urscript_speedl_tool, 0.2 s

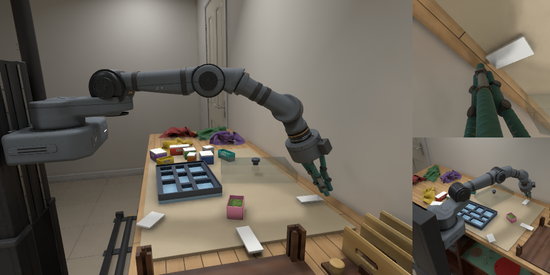R 366 351 732, 47 88 7, -87 47 -13, 12. Base. Camera 396, -1 23 97, 100 3 0

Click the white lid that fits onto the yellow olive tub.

speedl(in_tool([0.001, 0.035, 0.046, 0.00, 0.00, 0.00]), a=5)
rq_move(231)
set_base([0.000, 0.000, 0.00])
